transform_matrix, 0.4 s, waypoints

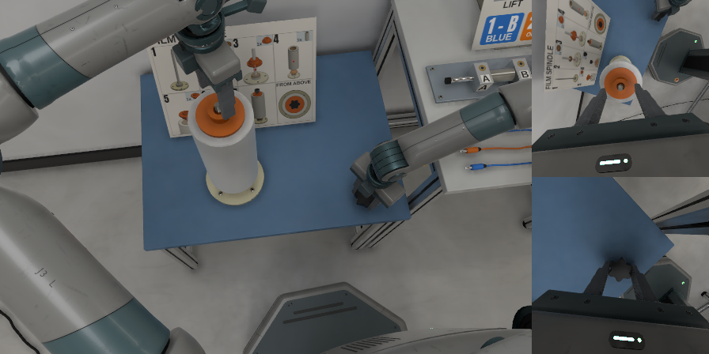R 450 -140 27, 0 0 -100, -88 -48 0, 49. L 580 186 438, 0 0 -100, -92 -39 0, 66. Camera 180 165 1096, 33 -5 -94, -19 -98 -1
right matrix: 0.478 -0.879 -0.003 0.450 -0.879 -0.478 0.002 -0.140 -0.003 0.002 -1.000 0.027; gripper: 0.049
left matrix: 0.391 -0.920 0.001 0.580 -0.920 -0.391 0.002 0.186 -0.001 -0.001 -1.000 0.438; gripper: 0.066

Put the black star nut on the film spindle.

right matrix: 0.574 -0.819 0.000 0.453 -0.819 -0.574 0.002 -0.127 -0.001 -0.001 -1.000 0.073; gripper: 0.039
left matrix: 0.391 -0.920 0.001 0.556 -0.920 -0.391 0.002 0.228 -0.001 -0.001 -1.000 0.457
